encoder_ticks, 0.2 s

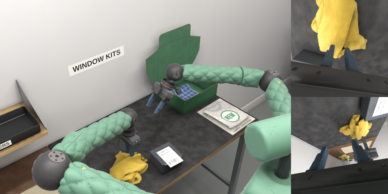R joints 90 46 -80 106 108 -65 -26, 777 -76 221, 7 61 -79, -99 11 0, 60. L joints 117 39 -120 114 104 -70 -22, 699 131 109, -1 0 -100, 100 2 -1, 26. Torso joints 553. Base. Camera -199 735 1223, 63 -50 -59, -63 -78 -2
3070,2574,1139,3251,3276,1309,1748,60,3375,2488,677,3346,3233,1250,1802,26,553,0,0,2048

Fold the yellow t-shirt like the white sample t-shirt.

3055,2597,1157,3259,3285,1346,1753,60,3352,2483,678,3349,3206,1264,1756,26,553,0,0,2048
